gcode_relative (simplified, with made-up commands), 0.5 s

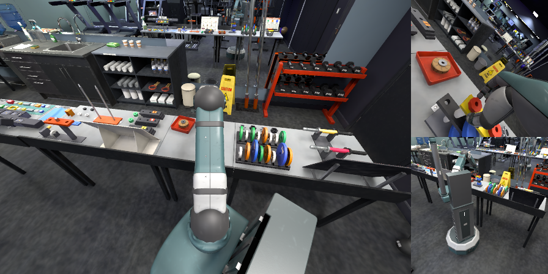R 490 -527 982, -1 -1 -100, 63 -78 0, 24, tips 15 21 124, 15 74 126, 6 44 74. Base. Head -52 46. Camera -11 109 1641, 43 -55 -72, -79 -62 0

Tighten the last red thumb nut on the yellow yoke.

G91 G1 X0.2 Y0.2 Z-1.8 A-7.5 B8.9 C15.0 S21.9
M100 (thumb) -1.0 1.2 0.0
